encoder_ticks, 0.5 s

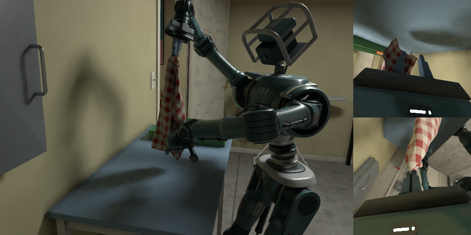R joints 136 31 -90 79 -49 88 -50, 439 -67 513, 23 46 -86, -90 -23 -37, 3. L joints 95 40 -109 110 -78 25 -18, 457 -4 133, 18 -75 -64, 97 22 1, 33. Torso joints 461. Base. Camera 658 1111 561, -19 -95 -25, -98 19 2
3599,2403,1022,2947,1487,3047,1477,3,3130,2501,806,3294,1160,2328,1847,33,461,0,0,2048

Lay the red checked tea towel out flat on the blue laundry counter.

3599,2403,1021,2947,1487,3047,1478,4,3108,2389,791,3217,1106,2290,1919,33,461,0,0,2048
